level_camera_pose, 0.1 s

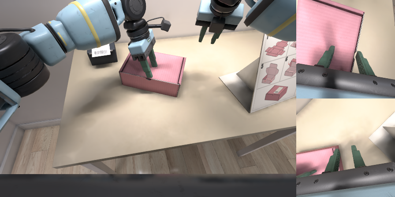R 203 296 450, 7 95 30, 97 0 -25, 30. L 13 379 388, 31 93 -21, -30 -12 -95, 56. Base. Head 0 56. Camera 1276, 0 83 56, 100 0 0
R551574362507595530597500475030 L503595347531593479470488405056 B500500500 E500500

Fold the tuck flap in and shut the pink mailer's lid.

R551574363508595530597500474030 L506596352533592480471489405056 E501500
